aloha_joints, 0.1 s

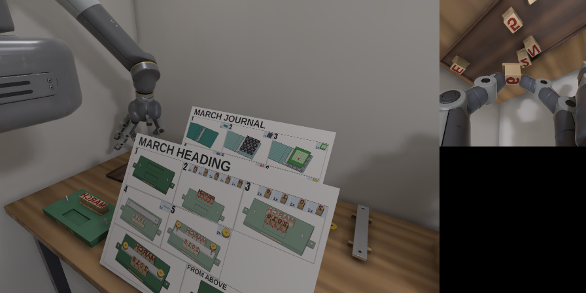R joints -58 72 -41 97 -72 -50 11, 576 311 901, 11 25 -96, -79 61 6, 17, tips 0 -21 175, 30 101 175, 0 19 177, -30 102 173. Torso joints 980. Base. Camera -3 -373 1265, 78 47 -42, 52 -85 2
[-1.013, 1.258, -0.708, 1.693, -1.265, -0.869, 0.196, 0.11, 0.000, -0.021, 0.175, 0.030, 0.101, 0.175, 0.000, 0.019, 0.177, -0.030, 0.102, 0.173, 0.980, 0.000, 0.000, 0.000]

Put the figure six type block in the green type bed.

[-1.139, 1.122, -0.698, 1.942, -1.188, -0.700, 0.359, 0.01, 0.000, -0.012, 0.173, 0.030, 0.108, 0.170, 0.000, 0.005, 0.172, -0.030, 0.098, 0.174, 0.980, 0.000, 0.000, 0.000]
